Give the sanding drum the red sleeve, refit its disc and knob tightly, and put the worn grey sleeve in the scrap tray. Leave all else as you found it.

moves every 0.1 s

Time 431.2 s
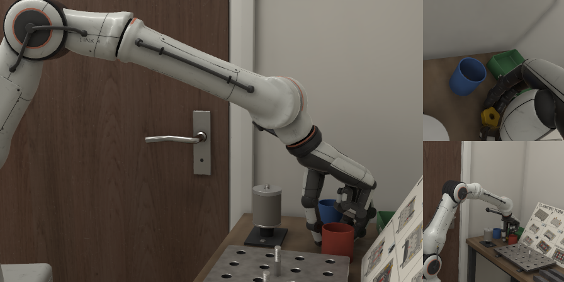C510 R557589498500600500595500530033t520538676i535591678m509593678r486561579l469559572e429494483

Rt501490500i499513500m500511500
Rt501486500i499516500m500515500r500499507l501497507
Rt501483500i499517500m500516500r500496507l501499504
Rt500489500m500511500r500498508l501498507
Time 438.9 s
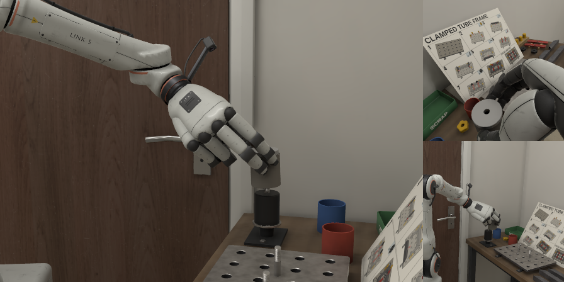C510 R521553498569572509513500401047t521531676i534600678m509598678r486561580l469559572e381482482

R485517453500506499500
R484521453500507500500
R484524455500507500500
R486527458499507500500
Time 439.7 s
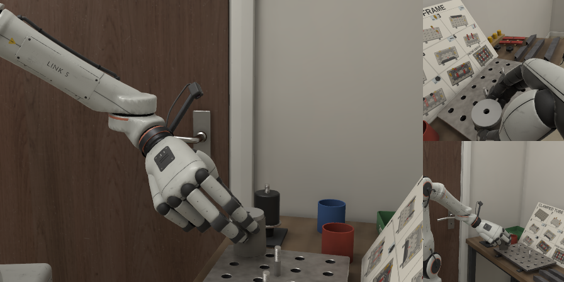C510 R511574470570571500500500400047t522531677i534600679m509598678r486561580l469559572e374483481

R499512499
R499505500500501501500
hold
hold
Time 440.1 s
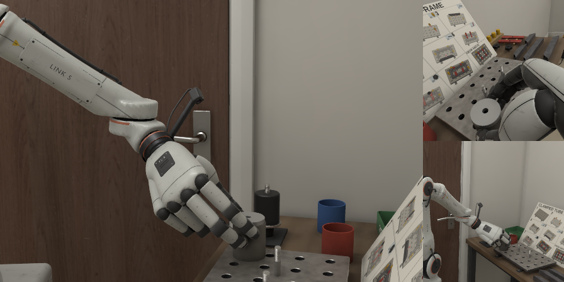C510 R511575470570571499499500400047t524531677i534600679m510598678r486561580l469559572e376483482

Rt499511498i499492498m500496499
Rt500504500i500497500m500499500
Rt500499500i500501500m500501500
Rt500499500i500501500
Rt500499500i499502500m500502500
Rt500498500i500502500m500503500
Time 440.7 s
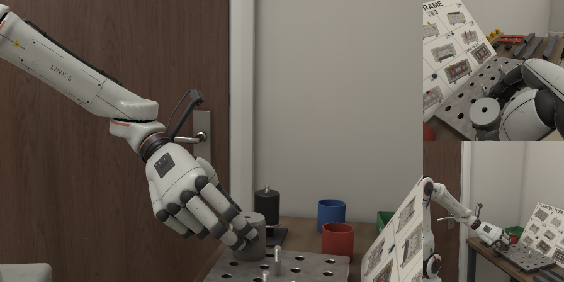C510 R511576470570571499499500400052t524528677i534603679m510600678r486561580l469559572e377483482

Rt499495500i500507500m500507500r500499502l500499502
Rt498490499i500510499m500511500r500500505
Rt498492499i500509499m500510500r500499506l500499506
Rt499496500r500495506l501499504
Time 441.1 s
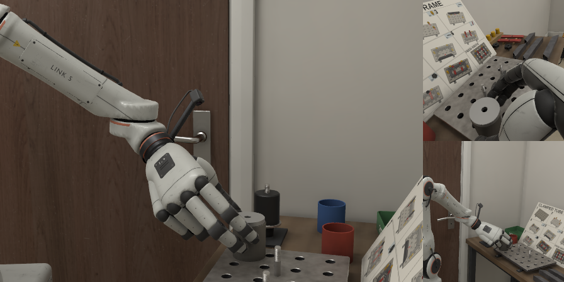C510 R511576470570572499499500400072t522519676i534613678m510612678r486560585l469557577e377483482

Rt499500500i500501500r500496506l501498508
Rm499501500r500499507
Rl501499505
R500498500
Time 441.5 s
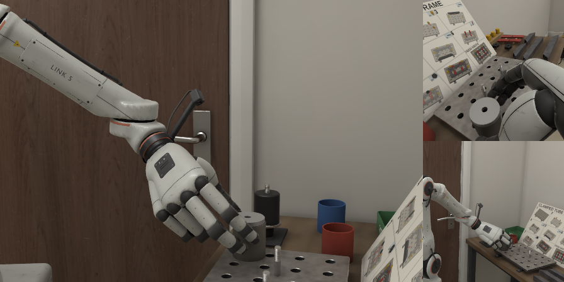C510 R511576470570572499499500400072t521520676i534613678m509613678r486557593l470555584e377483482

R499495500r500500501
R493489500
R487484499
R482478499500498500500
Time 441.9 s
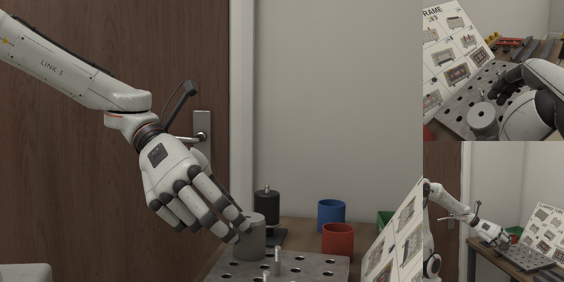C510 R508571470570571499499500400072t521520676i534613678m509613678r486557594l470555584e372483480

R484475500500496500500
R497474500500491501500
R514477500500487502500
R529482500500484502500
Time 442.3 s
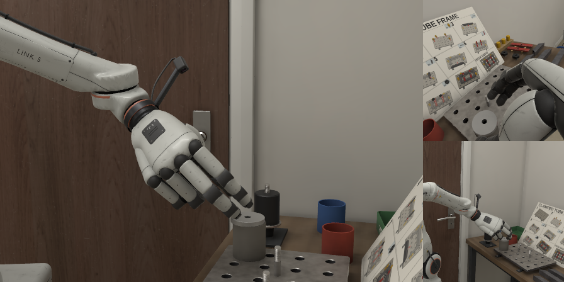C510 R509560471568573510514500401072t521520676i534613678m509613678r486557594l470555584e361486479

R537487501500483502500
R543493501500483502500
R546497502499484501500
R548502503499484500500
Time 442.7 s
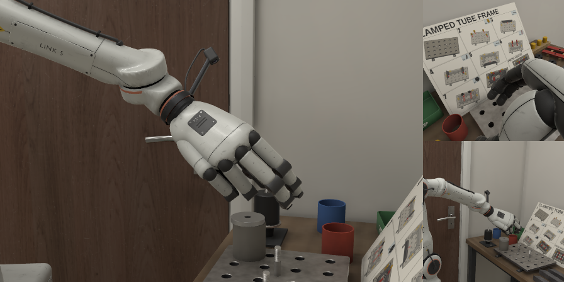C510 R527558473561575526539500408072t521520676i534613678m509613678r486557594l470555584e372483483

R548507504499484500500
R545514506499486500500
R538520507500489500500
R526521507500493500500
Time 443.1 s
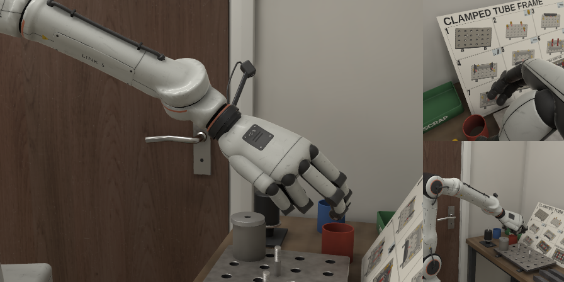C510 R545566476553577537556501417072t521520676i534613678m509613678r486557594l470555584e391482483

R514518505500497499500
R505510503
hold
hold
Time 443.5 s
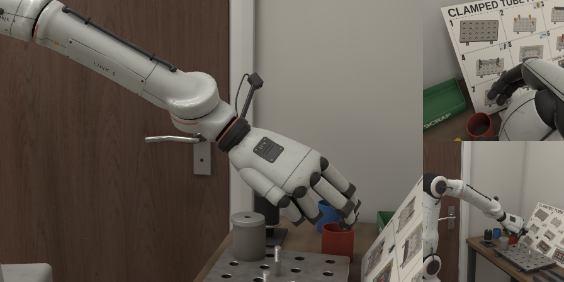C510 R548569477553576537558500418072t521520676i534613678m509613678r486557594l470555584e397483483

hold
R503507502
R507516505
R510522507
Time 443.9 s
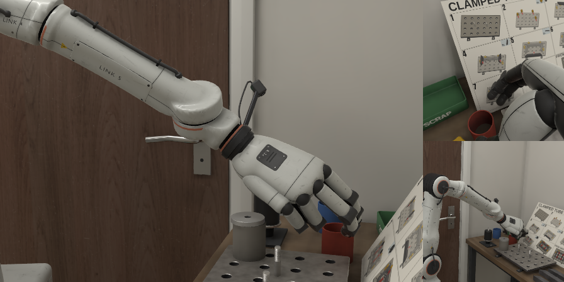C510 R550574479553576537558500418072t521520676i534613678m509613678r486557594l470555584e400484483

R510522507
R509519506
R507515505
R504508503
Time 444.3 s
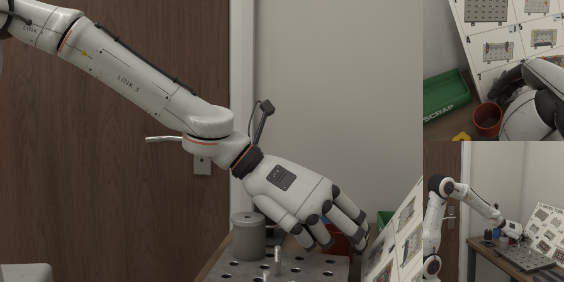C510 R554582482552576537558501418072t521520676i534613678m509613678r486557594l470555584e408485483

hold
hold
hold
Rt500503500i500497500m500497500
Rt500509500i500491500m500492500
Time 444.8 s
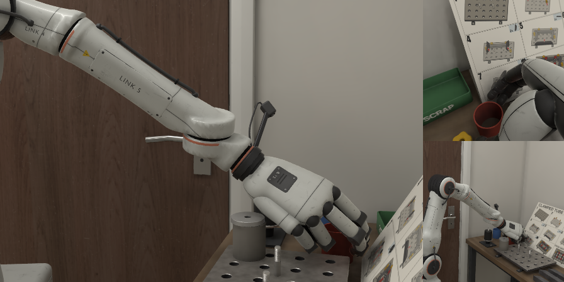C510 R554582482553576537558500418071t521520676i534612678m509613678r486557594l470555584e409485483

Rt500512500i500488500m500488500
Rt500511500i500488500m500488500
Rt500508500i500495500m500495500
Rt500499500i499499500m500500499
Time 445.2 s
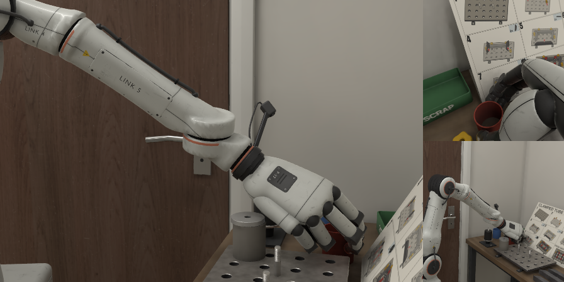C510 R554582482553576537558500418050t521530677i534601678m509601678r486557594l470555584e408485483

Rt500506499i499497499m500498499r500500498l500500498
Rt501512497i499494498m500494498r500500496l501500496
Rt501514497i499493498r500500496l501501496
Rt501515497i499492498m500492498r500500496l501501496
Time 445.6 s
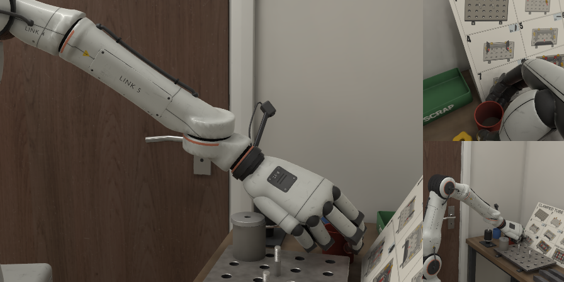C510 R554582482553576537558500418048t522531676i534600678m509601677r486557590l470556581e408485483

R499499500t501514498r500500496l501501496
Ri499492499r500501496
Rr500501496l500501497
Rr500501496l500501497
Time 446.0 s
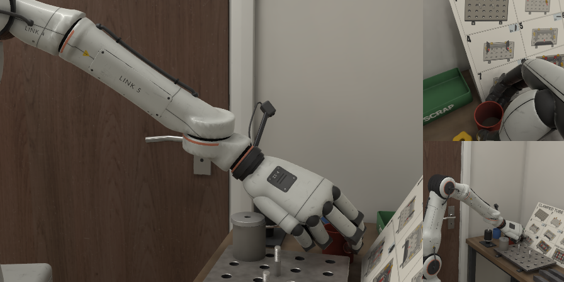C510 R554582482553576537558500418048t522531676i534600678m509600677r486558585l470557576e408485483

R498499500
Rr499501497l500501498
R499497500
R499488500
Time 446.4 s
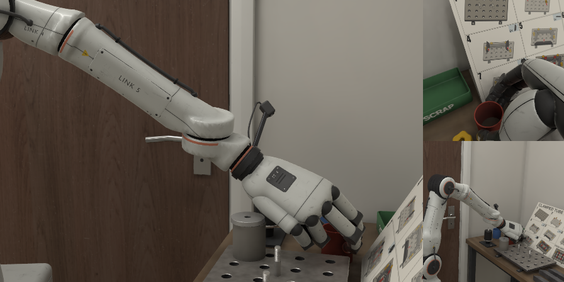C510 R554582482553576537557500418048t522531676i534600678m509600677r486558581l469559573e408485483

R497476502r500502498l500501499
R488466511500501500500
R479461520500502500500
R472462526499503500500
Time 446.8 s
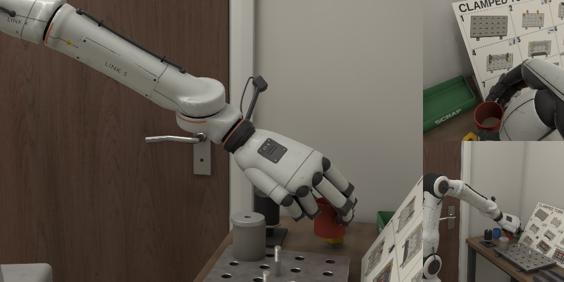C510 R549569486554576536556500417048t522531676i534600678m509600677r486560579l469560572e398483484

R469465529500503501500
R467467532500502501500
R466470533500502501500
R467476532500502501500
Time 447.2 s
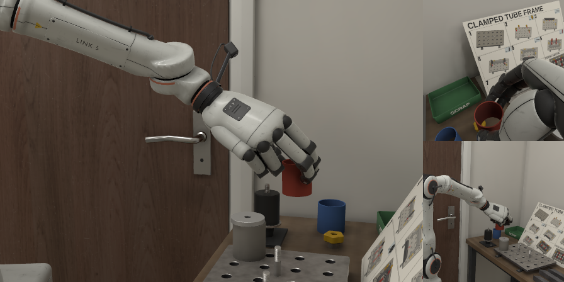C510 R536554499556576533551499414048t522531676i534600678m509600677r486560579l469560572e382482483

R467482532501502501500
R476496523501501501500
R487507513500501501500
R495508505
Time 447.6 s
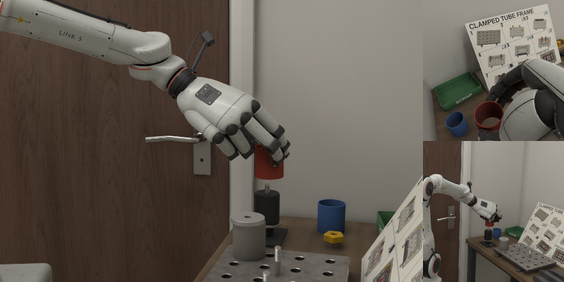C510 R526551509557576531548499412048t522531677i534600678m509600677r486560579l469560572e376483480

hold
R499500499
hold
R500501499
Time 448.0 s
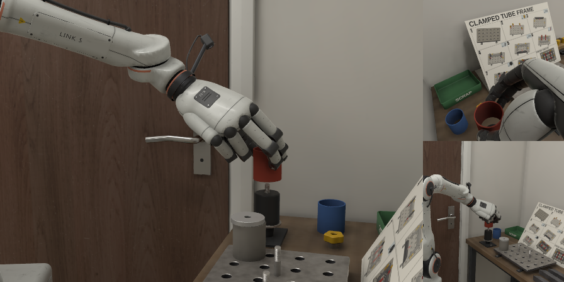C510 R525552510556576531549500413048t522531677i534600678m509600677r486560579l469560572e376483480

R500508499
R500517500
R500520500t500515497i500493499m500494499r499501500
R499519499
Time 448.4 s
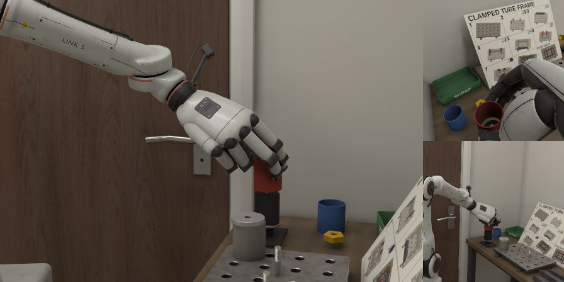C510 R525558510556577531549500413048t521531676i534600678m509600678r486560579l469560572e378483481

R499520499
R499523499
R500525499
R500524499
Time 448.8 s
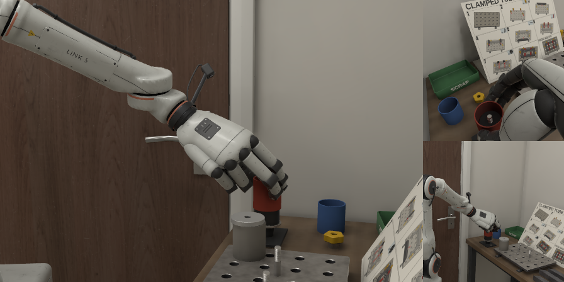C510 R525568510556577531549500413048t521531676i534600678m509600678r485561580l469560572e381482482

R500519499
R499514499
R499506499
hold
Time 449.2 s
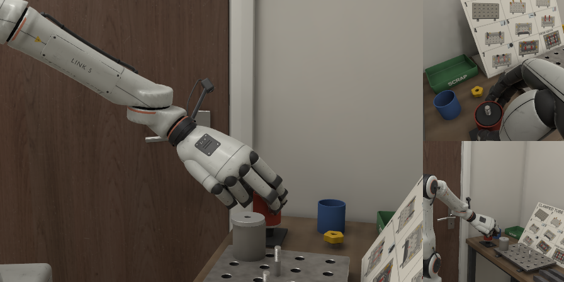C510 R525574510556576532549500413047t521531676i534600678m509600678r485561580l469560572e384482483

hold
Rt500511498i499494499m500495499
Rt500504500i500498500m500498500
Rt500499500i500501500m500501500
Rt500499500i500501500m500501500
Rt500499500i500502500m500502500
Rt500498500i500502500m500503500
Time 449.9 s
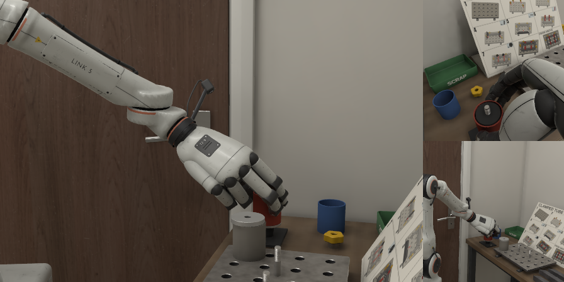C510 R525575510556577531549500413052t522529677i535602679m509603678r485561580l469560572e384482483

Rt500495500i500507500m500506500r500499502l500499502
Rt500492500i499509500m500508500r501496505l500500504
Rt500495500r500498509l501497507
Rr500500506l502496506
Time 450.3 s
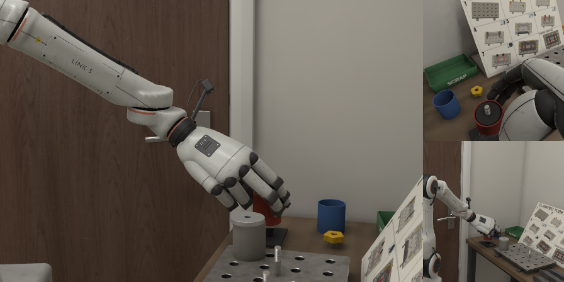C510 R525575510556577531549500413068t521522677i534611679m509611678r486558587l469557578e384482483

Rr500500503l501498506
Rr500500503l501499504
hold
Rr500500503l500500502
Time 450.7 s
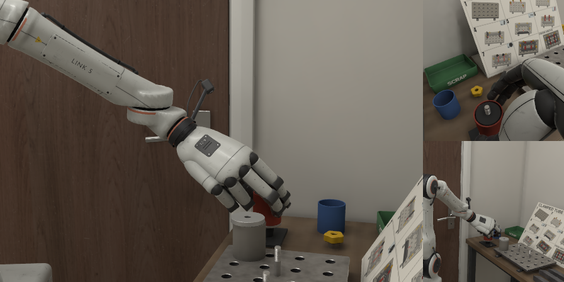C510 R525575510556577531549500413068t521522677i534611679m509611678r486558591l470555583e384482483

R499497499r500500503
R494489496
R488480493
R486477490499498501500r500499501
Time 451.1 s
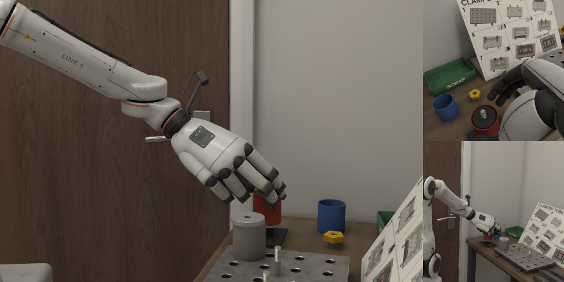C510 R522569508556576531549500413068t521522677i534611679m509611678r486558593l469556584e379482482

R488479488498496504500
R492482484496493507500
R494483479494491509500
R496484476493489510500
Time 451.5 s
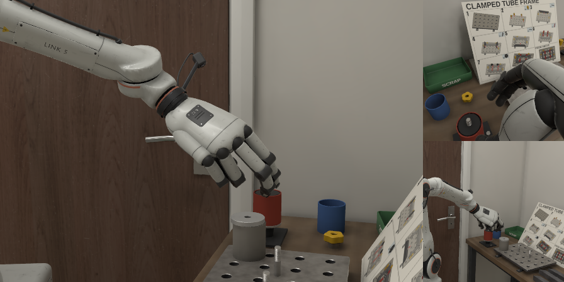C510 R518562500544584531558500419068t521522677i534611679m509611678r486557594l469556584e371483480

R497485475493488510500
R498487474492488510500
R498489473490488510500
R499490472489487510500
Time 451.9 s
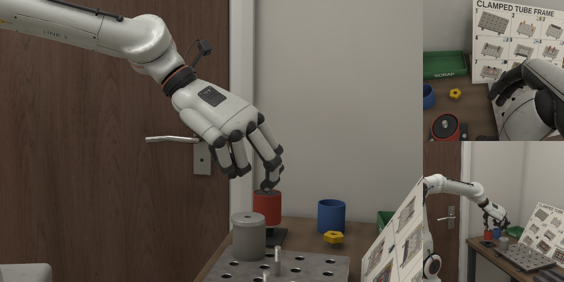C510 R516557489525593527572500431068t521522677i534611679m509611678r486557594l469556584e371483482

R499491472489487509500
R499493473488487509500
R498495474488487508500
R499498476487487508500
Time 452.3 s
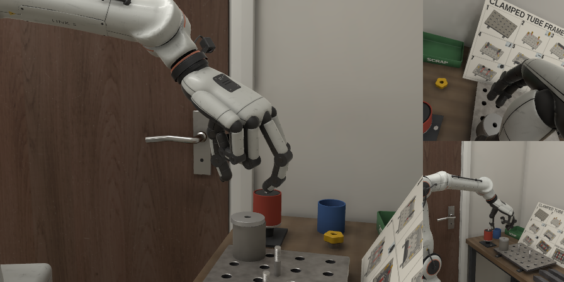C510 R514555477508599513584500446068t521522677i534611679m509611678r486557594l469556584e375483484

R499502478487487507500
R500508483489490505500
R499513491493494503500
R499511497497497501500
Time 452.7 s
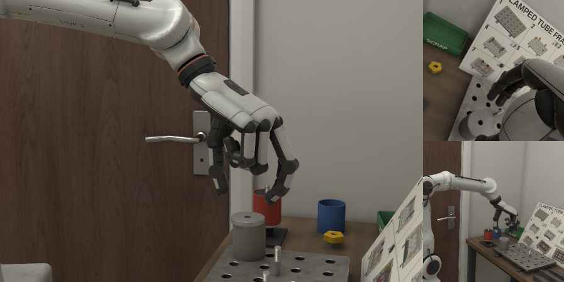C510 R514559470500600501591500458068t521522677i534611679m509611678r486557594l469556584e379482484

hold
hold
hold
R499510500
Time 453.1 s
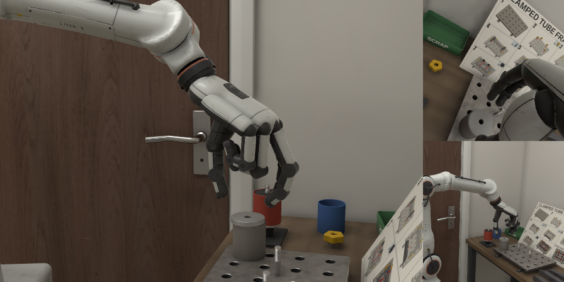C510 R514560470500600500591500458068t521522677i534611679m509611678r486557594l469556584e379482484

R499521500
R500524500
R500520499
R499512499
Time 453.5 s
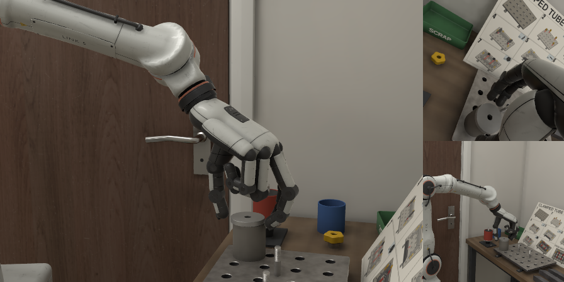C510 R514569470500600500591500458068t521522677i534611679m509611678r486557594l469556584e381482484

hold
R499499500
hold
Rt500503500i500496500m500496500
Rt500509500i500491500m500491500
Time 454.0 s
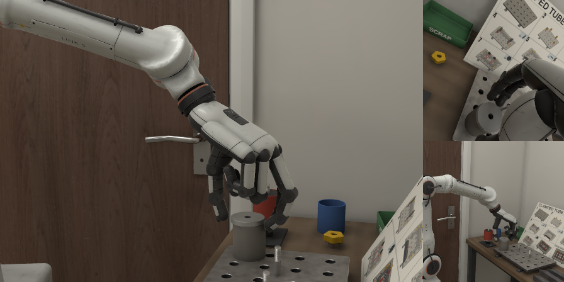C510 R514570470500600500591500458067t522522677i534610679m509610678r486557594l469556584e381482484

Rt500512500i500487500m500487500
Rt500510500i500493500m500494500
Rt500499499i500498499m500499499
Rt500504499i499497499m500498499r500501498l501500499
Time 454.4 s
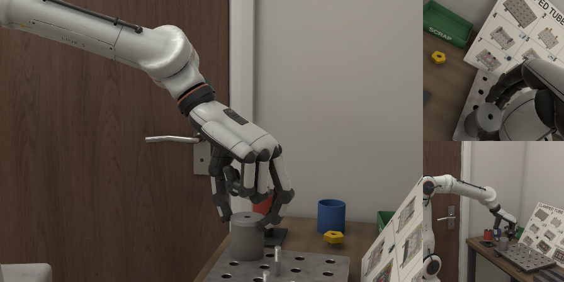C510 R514569470500600500591500458051t522529677i534602679m509602679r486557594l469556584e381482484

Rt500509498i499495499m500495498r500500496l501501496
Rt501513498i499494499m500494498r500500496
Rr500500496l501501496
Rt501513498i499493499m500494499r500500496l501501497
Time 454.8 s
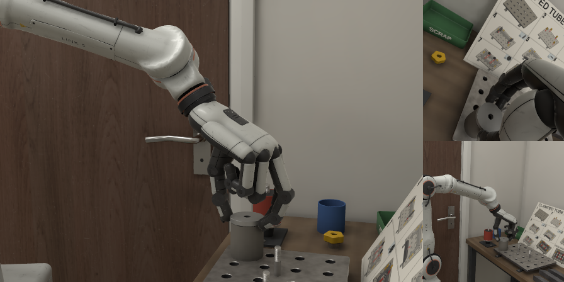C510 R514570470500600500591500458049t521530676i534601678m509601678r486557589l470557580e381482484

Rt501512498r500500496l501501497
Rr500501496l500501497
Rr500501496l500501497
hold
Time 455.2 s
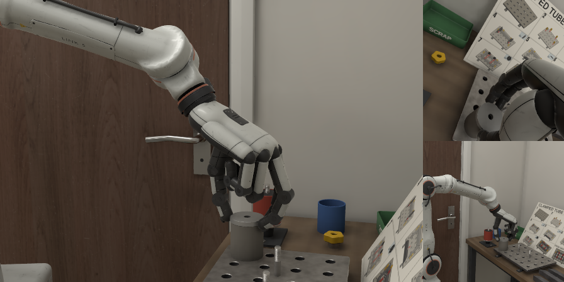C510 R514570470500600500591500458049t521530676i534601678m509601678r486558584l470558576e381482484

R500498500r499501496l500501497
R500490500
R500482501500498500500
R501480505499493500500r500502499l500500499
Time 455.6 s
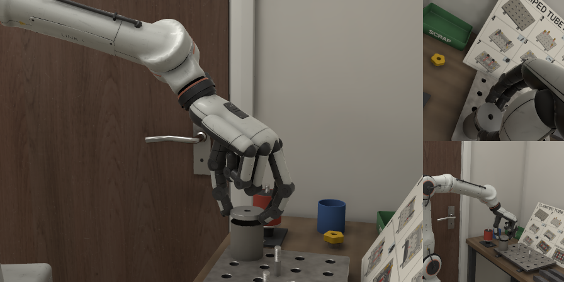C510 R514566470500600500591500459049t521530676i533601678m509600678r486558581l469559573e380482484

R503482511500487500500
R505486517500483500500
R506488520500482500500r499502499
R506491522501481500500
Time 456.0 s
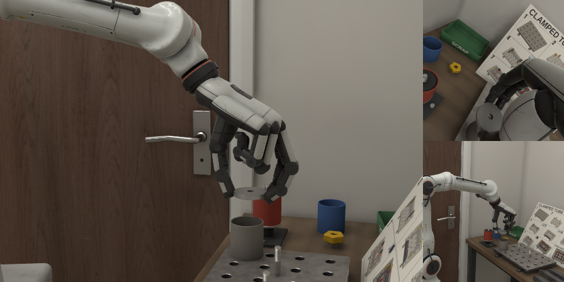C510 R516560477500600499598500481049t521530676i533601678m509600678r486560580l469559572e380482484

R507493523501480500500
R507494524501481500500
R507496525502481500500
R507497525502481499500
